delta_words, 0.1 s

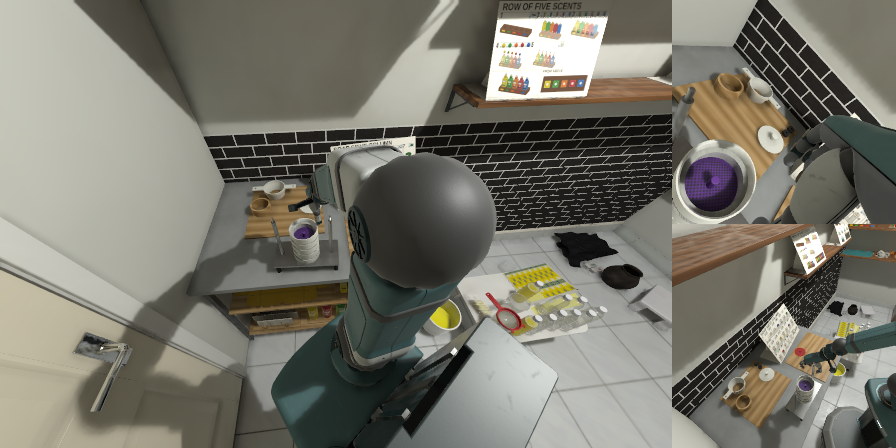R -67 526 508, -1 100 1, -27 -1 96, 42, tips 16 8 120, 15 85 121, 6 44 74. Base. Head -39 49. Camera 1598, 0 75 66, 100 0 0

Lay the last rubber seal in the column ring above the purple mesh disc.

R right 52 up 2 away 3 cw 9 tipleft 1 close 13t501511487i501490487m500500500 B500500500
